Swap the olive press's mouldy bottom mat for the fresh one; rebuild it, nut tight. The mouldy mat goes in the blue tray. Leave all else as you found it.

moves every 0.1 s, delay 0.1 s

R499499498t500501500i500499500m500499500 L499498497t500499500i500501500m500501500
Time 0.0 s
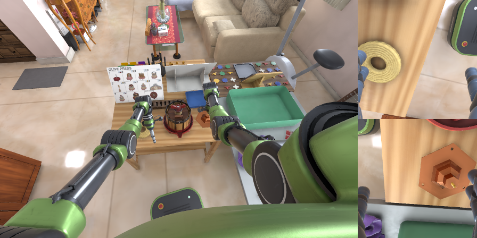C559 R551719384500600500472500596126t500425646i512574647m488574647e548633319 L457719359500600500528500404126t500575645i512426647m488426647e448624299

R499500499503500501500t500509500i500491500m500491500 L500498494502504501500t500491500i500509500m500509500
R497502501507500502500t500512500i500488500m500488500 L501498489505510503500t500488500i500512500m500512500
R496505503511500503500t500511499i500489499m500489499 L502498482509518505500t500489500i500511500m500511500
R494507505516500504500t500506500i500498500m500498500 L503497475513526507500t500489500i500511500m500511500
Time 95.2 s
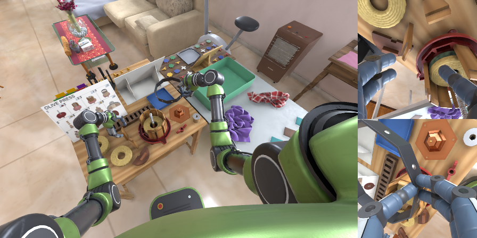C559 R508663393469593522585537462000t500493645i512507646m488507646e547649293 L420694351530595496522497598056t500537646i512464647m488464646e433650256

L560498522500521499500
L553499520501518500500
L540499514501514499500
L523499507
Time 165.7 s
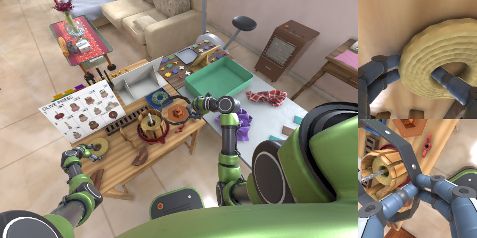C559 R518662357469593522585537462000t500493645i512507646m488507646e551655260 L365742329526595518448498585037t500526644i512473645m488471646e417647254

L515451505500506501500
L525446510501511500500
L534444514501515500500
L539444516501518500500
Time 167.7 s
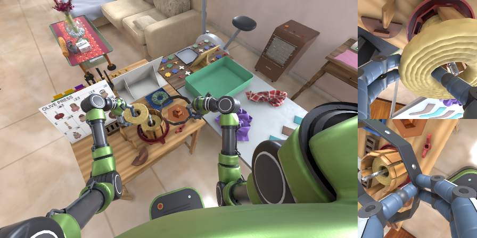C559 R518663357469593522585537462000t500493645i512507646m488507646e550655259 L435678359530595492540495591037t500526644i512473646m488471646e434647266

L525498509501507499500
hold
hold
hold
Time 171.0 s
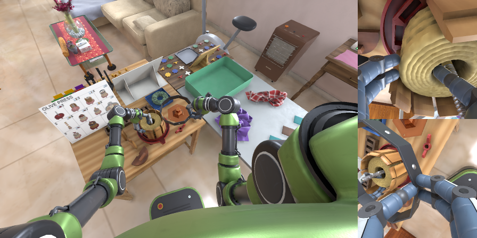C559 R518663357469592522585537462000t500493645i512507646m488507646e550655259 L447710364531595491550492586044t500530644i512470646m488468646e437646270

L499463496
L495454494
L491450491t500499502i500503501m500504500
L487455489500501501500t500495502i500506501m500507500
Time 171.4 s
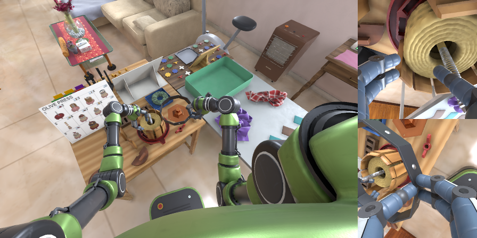C559 R518663357469592522585537462000t500493645i512507646m488507646e550655259 L446698363530595491550492586044t500530644i512470646m488469646e437646268

L484464489500503501500t500495500i500504500m500505499
L480481492501508503500t500498500i500502500m500502500
L475496495503514505500t500496500i500505500m500504500
L470508497504519507500
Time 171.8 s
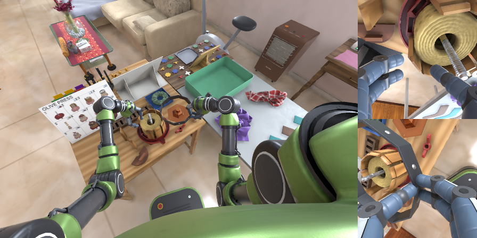C559 R518662357469592522585537462000t500493645i512507646m488507646e550655260 L439688360527596491556492582034t500525645i512475646m488474646e435646267

L465514497505521508500m500504500
L462516498505522509500t500494498i500504499m500504499
L461517497505522509500t500486495i500510497m500510497
L462517497506523509500t500498500i500502500m500501500
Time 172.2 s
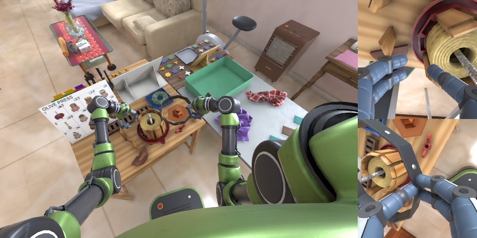C559 R518663357469592522585537462000t500493645i512507646m488507646e550655259 L428692359517598491573494568023t500520644i512480646m488479646e432645269

L462517497506523509500t500505502i500498501
L462518497506523509500m500496502
L462517497505522509500
L465516497505520508500
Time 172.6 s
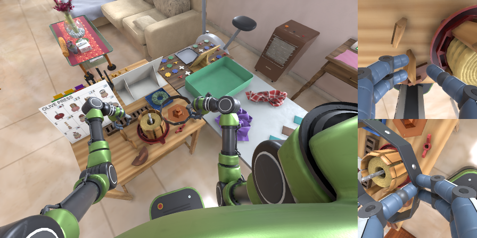C559 R518662357469592522585537462000t500493645i512507646m488507646e550655259 L415698359505600495588498547024t500521645i512480646m488479646e428643272

L470513497504518507500
L480508498503512504500
hold
L497501498501502501500
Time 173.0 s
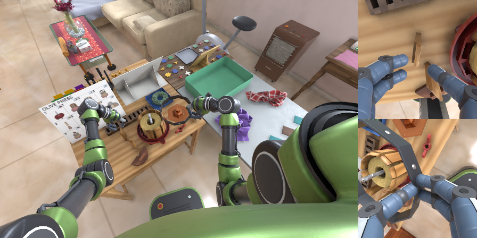C559 R518662357469593522585537462000t500493645i512507646m488507646e551655259 L406703359497600499596503529025t500522645i512480646m488479647e425641275

hold
hold
hold
L500511499
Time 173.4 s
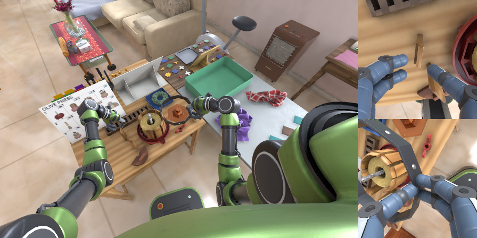C559 R518662357469592522585537462000t500493645i512507646m488507646e550655259 L406703359497600499596503528025t500522645i512480646m488479647e425641274

L499523499500501500500
L499532499
L499533499500501501500
L500528499
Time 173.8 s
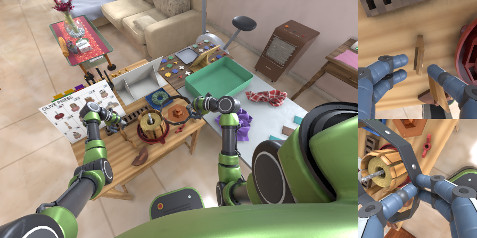C559 R518662357469593522585537462000t500493645i512507646m488507646e550655259 L405710359497600499596503528025t500522645i512480646m488479647e424640275

L501521499t500496500i500503500m500504500
Ri500484492m500482491 L501512498t500495500i500504500m500505500
L500506499t500495500i500504500m500505500
Lt500495500i500504500m500505500
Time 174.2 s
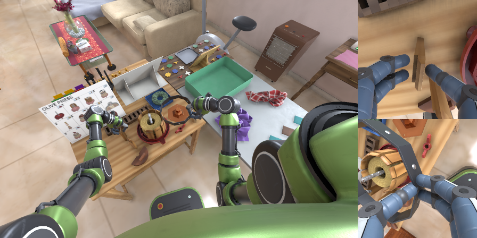C559 R518662357469593522585537462000t500493645i512507646m488507646e551655259 L405717359496600499596504527019t500518645i512482646m488482647e424639277

L500500499t500495500i500504500m500505500
Lt500495500i500504500m500505500
Lt500499500i500504500m500501500
Lt500495498i500503499m500504498
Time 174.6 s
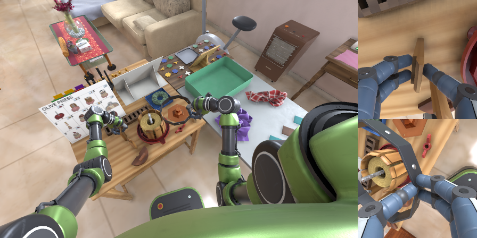C559 R518663357469593522585537462000t500493645i512507646m488507646e550655259 L405718359496600499596504527011t500514646i512486647m488486647e424639277

Lt500486493i500509496m500511495
L500497499t500477488i500516493m500518492
L500493499t500476487i500518492m500519492
L500486499
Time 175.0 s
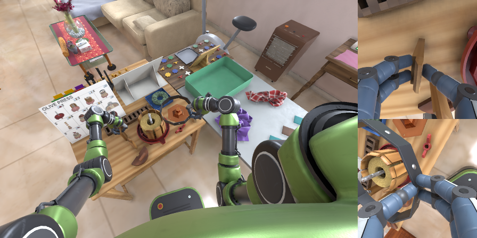C559 R518663357469593522585537462000t500493645i512507646m488507646e551655259 L405718359496600499596504527008t500512644i512487646m488487646e424639277

L500478499m500520491
L503471499i500519491
L508467500500500499500
L520466503501500498500
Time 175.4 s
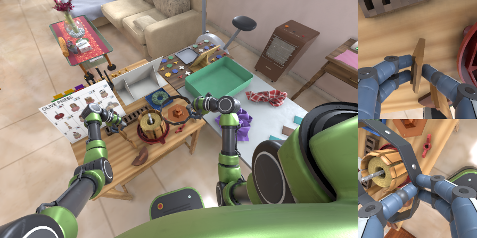C559 R518662357469593522585537462000t500493645i512507646m488507646e551655259 L406711359496600499596504527008t500512644i512487646m488487646e424640276

L534465508503499497500
L543468509504499496500
L544473509504499495500
L536485506505499494500
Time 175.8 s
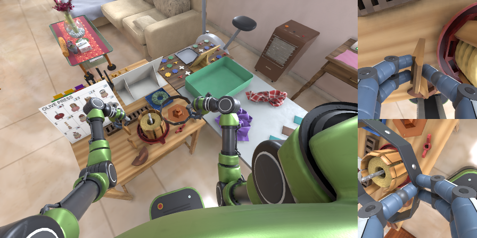C559 R518663357469593522585537462000t500493645i512507646m488507646e551655259 L416700361499600502596500528008t500512644i512487646m488487646e428642274

L524500501507499492500
L514509498508499492500
L506508497506499494500
hold
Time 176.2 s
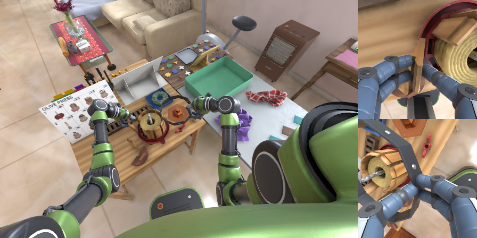C559 R518663357469592522585537462000t500493645i512507646m488507646e550655259 L425700362508599510595490529008t500512644i512487646m488487646e431645269

hold
L500500499t500478489
hold
L501499499
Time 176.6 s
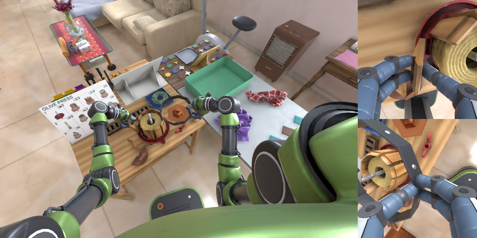C559 R518663357469592522585537462000t500493645i512507646m488507646e550655260 L425700362509599511595488529008t500512644i512487646m488487646e431645269

L507500500
L514501502500499502500
L518503503
L519503504499499503500
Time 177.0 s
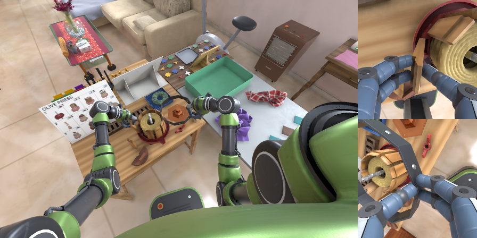C559 R518662357469593522585537462000t500493645i512507646m488507646e551655260 L427701363508599511595489530008t500512644i512487646m488487646e432645269

L513504502
L508505500
L502505498
L500504497
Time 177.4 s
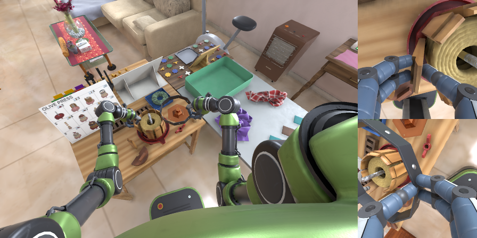C559 R518663357469592522585537462000t500493645i512507646m488507646e550655259 L431703364505599510595492531008t500512644i512487646m488487646e434645269

L501503499499500502500
L503502501497500504500
L506501504496500505500
L507501505495501505500
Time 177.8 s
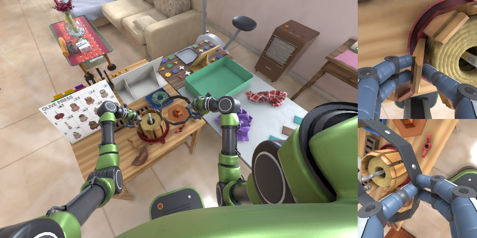C559 R518662357469593522585537462000t500493645i512507646m488507646e551655260 L432704364503600508595495531008t500512644i512487646m488487646e434645270

L507501506495500505500
L507501506495500506500
L506502505495500506500
L506502505495500505500t500479490
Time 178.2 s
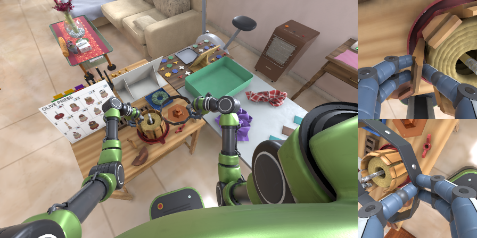C559 R518663357469593522585537462000t500493645i512507646m488507646e550655259 L434705366496600501595504530008t500512644i512487646m488487646e436643275

hold
L502500501498500502500
hold
hold
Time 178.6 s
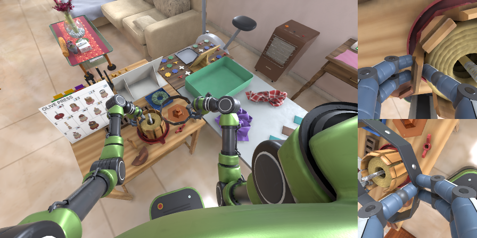C559 R518663357469592522585537462000t500493645i512507646m488507646e550655259 L435705367493600498595507530008t500512644i512487646m488487646e436641278

hold
L500504499
L500508499
L500508499
hold
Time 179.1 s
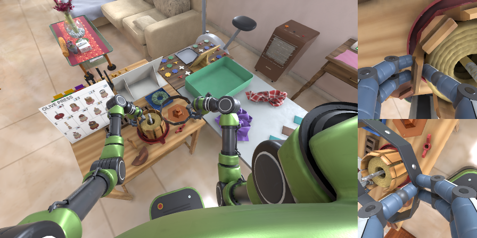C559 R518663357469592522585537462000t500493645i512507646m488507646e550655259 L435707367493600498595508530008t500512644i512487646m488487646e436641278

hold
hold
hold
Lt500489496i500510496m500511496
Lt500501500i500501500m500501500
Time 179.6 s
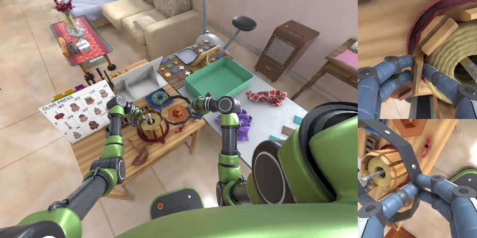C559 R518663357469592522585537462000t500493645i512507646m488507646e550655260 L435707368493600498595507530008t500512644i512487646m488487646e436641279

Lt500502500i500499500m500499500
Lt500503500i500498500m500498500
Lt500504500i500497499m500497499
Lt500505501i500497499m500497499
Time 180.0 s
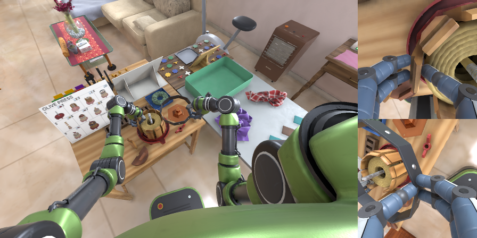C559 R518663357469592522585537462000t500493645i512507646m488507646e550655260 L435707368493600498595507530011t500512644i512484647m488484647e436641279

Lt500506501
Lt500507502i500499500
L500498498t500508502
L501490498t500508503
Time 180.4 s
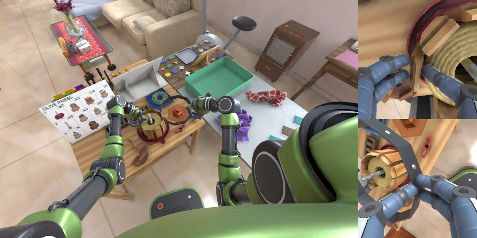C559 R518662357469592522585537462000t500493645i512507646m488507646e550655260 L435707368493600498595507530015t500514643i512481646m488481646e436641279

L501479498i500501500
L500466499t500502501
L498463495500497500500t500501500i500498500m500498500
L495467487500492499500
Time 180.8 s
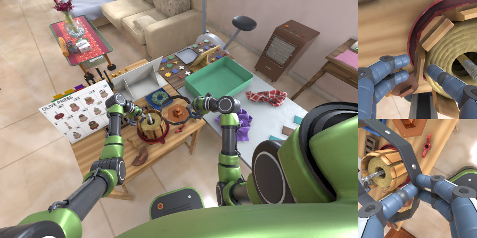C559 R518663357469593522585537462000t500493645i512507646m488507646e550655259 L435700367493600498595507530022t500521645i512482646m488481646e436641277

L490478474500482499500i500498501
L484490461500472499500
L479504452501463499500
L479516449501458498500
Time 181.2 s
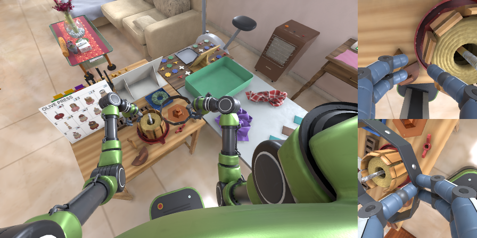C559 R518663357469592522585537462000t500493645i512507646m488507646e550655259 L432693361494600497589507545025t500522645i512479647m488479646e436645270

L480523452501459498500
L483525458501463499500
L488520469501473499500
L493512482501484500500
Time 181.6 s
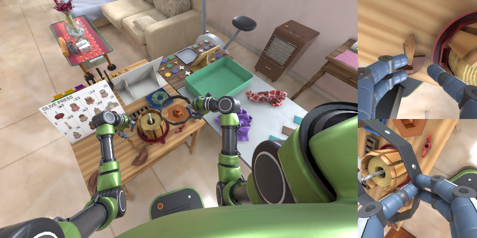C559 R518662357469592522585537462000t500493645i512507646m488507646e550655260 L426700346498600496559504580025t500522645i512479647m488479646e439652251

hold
hold
hold
hold
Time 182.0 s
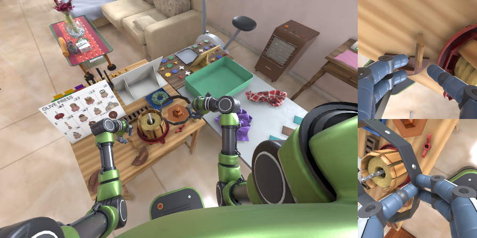C559 R518663357469592522585537462000t500493645i512507646m488507646e550655260 L424703341499600497547504588025t500522645i512479647m488479646e440654245

L500511498500501500500
L500523498
L500533498500501500500
L500534499
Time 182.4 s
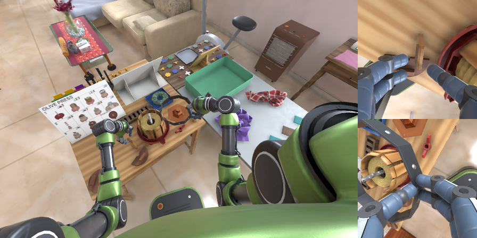C559 R518662357469592522585537462000t500493645i512507646m488507646e550655260 L424706341498600497548504588025t500522645i512479647m488479646e440654245

L500528499
L500521499t500496500i500505499m500503500
L500512499i500506499m500504500
L500506499t500496500i500505500
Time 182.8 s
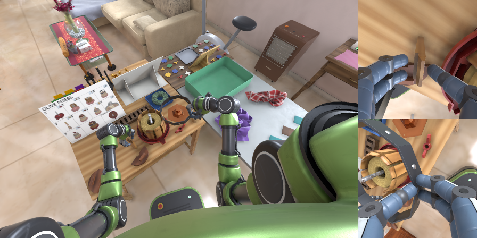C559 R518663357469593522585537462000t500493645i512507646m488507646e550655260 L424716341498600496548504587024t500521645i512480647m488480646e440654245

Lt500496500i500504500m500504500
Lt500496500i500504500m500504500
Lt500496500i500505500m500504500
Lt500501500i500502500m500504500
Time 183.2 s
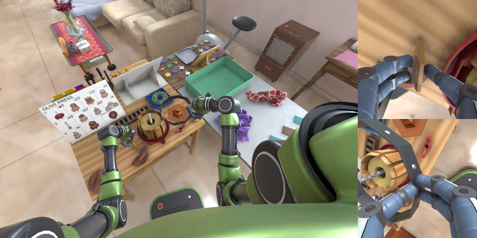C559 R518662357469592522585537462000t500493645i512507646m488507646e550655260 L424718341498600497548504587013t500515645i512486647m488485646e440654245

Lt500501500i500499500m500504500
Lt500494498i500504498m500502499
L500498499t500483493i500511495m500508496
L500495499t500476488i500518492m500515493
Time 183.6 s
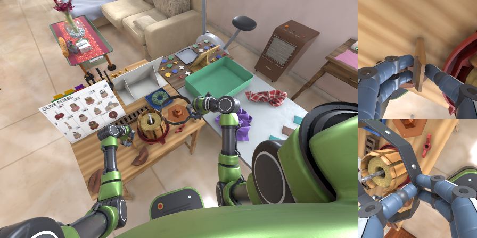C559 R518663357469592522585537462000t500493645i512507646m488507646e550655260 L424718341498600497548504587012t500516646i512487646m488487646e440654245

L500488499t500476487i500520491m500518492
L501480498t500478488
L502474499500501500500t500479489
L503470500
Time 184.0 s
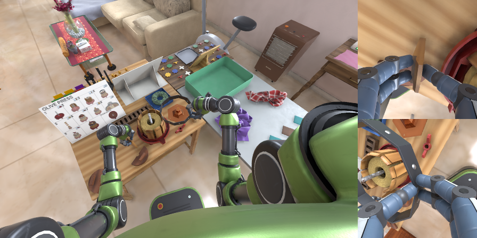C559 R518663357469593522585537462000t500493645i512507646m488507646e550655260 L424715341498600497548504587008t500512644i512487646m488487646e440654244

L510467504501503500500m500518492
L520464508503507500500
L528466511506510500500
L532470512507510499500
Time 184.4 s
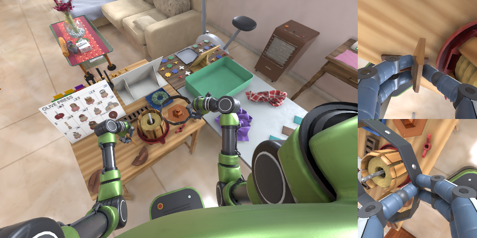C559 R518663357469593522585537462000t500493645i512507646m488507646e550655260 L428703343498600499553502585008t500512644i512488646m488487646e441654245

L527482509509508499500
L520498505511505498500
L512508501511502498500
hold
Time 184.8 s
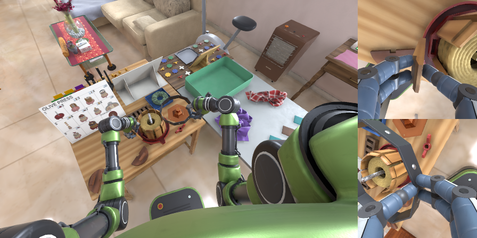C559 R518663357469592522585537462000t500493645i512507646m488507646e550655260 L436698346499600509560493580008t500512644i512488646m488487646e442654242

hold
hold
L500500499
hold
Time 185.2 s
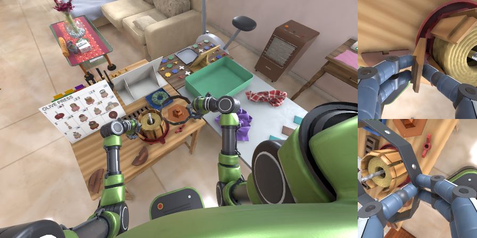C559 R518663357469592522585537462000t500493645i512507646m488507646e550655260 L437700347500599514560489579008t500512644i512488646m488487646e442654240

hold
hold
L506500505499499501500
L511501511497498502500
L514502515496498503500
